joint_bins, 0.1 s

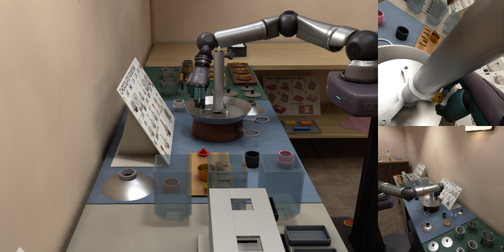R joints 58 84 80 75 -48 64 -67, 602 -88 121, 0 0 -100, 30 95 0, 20, tips 8 29 123, 26 64 125, 5 63 125, -10 43 56, -22 42 51. Torso joints 689. Base. Camera 658 1361 642, 0 -92 -39, -100 1 -1

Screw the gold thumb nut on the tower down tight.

128 128 128 128 128 128 128 98 130 125 128 128 129 128 128 132 128 128 127 130 128 128 129 128 128 128 128
